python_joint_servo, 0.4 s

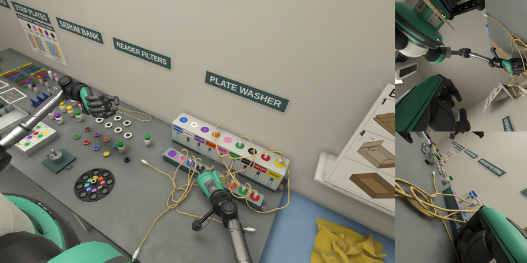R joints 29 50 -56 91 131 -15 -104, 513 -130 18, 52 28 -81, 32 81 49, 0, tips 21 44 80, 17 46 124, 6 44 74, -10 40 66, -22 38 59. L joints 20 35 -1 87 131 -93 -168, 463 188 277, 54 -84 10, 84 54 0, 6, tips 17 -32 106, 18 -62 108, 6 -44 74, -10 -40 66, -21 -39 59. Torso joints 353. Base. Camera 77 -306 754, 63 32 -70, 51 -86 7
right.servo_j([0.501, 0.881, -0.983, 1.580, 2.295, -0.254, -1.822])
right.gripper.move(0.000)
right.move_thumb(0.021, 0.044, 0.080)
right.move_index(0.017, 0.046, 0.124)
right.move_middle(0.006, 0.044, 0.074)
right.move_ring(-0.010, 0.040, 0.066)
right.move_little(-0.022, 0.038, 0.059)
left.servo_j([0.352, 0.620, -0.026, 1.525, 2.287, -1.627, -2.926])
left.gripper.move(0.006)
left.move_thumb(0.017, -0.032, 0.106)
left.move_index(0.018, -0.062, 0.108)
left.move_middle(0.006, -0.044, 0.074)
left.move_ring(-0.010, -0.040, 0.066)
left.move_little(-0.021, -0.039, 0.059)
torso.move(0.353)
base.move(0.000, 0.000, 0.000)

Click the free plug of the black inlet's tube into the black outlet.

right.servo_j([0.515, 0.877, -1.001, 1.569, 2.286, -0.254, -1.806])
right.move_index(0.017, 0.047, 0.125)
right.move_ring(-0.010, 0.040, 0.067)
right.move_little(-0.022, 0.039, 0.059)
left.move_thumb(0.018, -0.032, 0.106)
left.move_index(0.018, -0.062, 0.107)
left.move_ring(-0.010, -0.039, 0.066)
